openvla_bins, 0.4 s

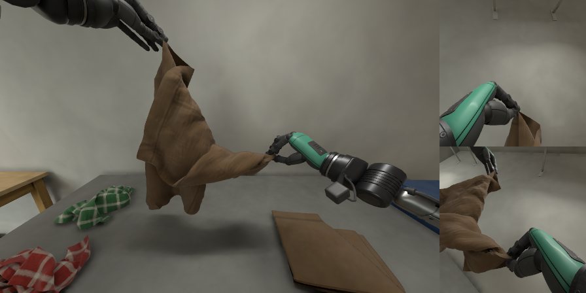R 155 21 436, -50 24 83, -28 -95 11, 0, tips 15 36 124, 22 50 125, 5 49 126, -12 47 122, -28 88 110. L -141 -253 348, 60 25 76, 10 92 -38, 0, tips 13 -45 124, 22 -49 125, 8 -52 126, -12 -47 122, -28 -49 109. Base. Head 0 8. Camera 488, 0 -95 -32

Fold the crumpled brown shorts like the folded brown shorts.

125 134 129 127 127 127 0 128 128 128 128 128 128 128 128 128 128 128 128 128 128 128 133 117 125 131 128 129 0 128 128 128 128 128 128 128 128 128 128 128 128 128 128 128 128 128 128 128 128
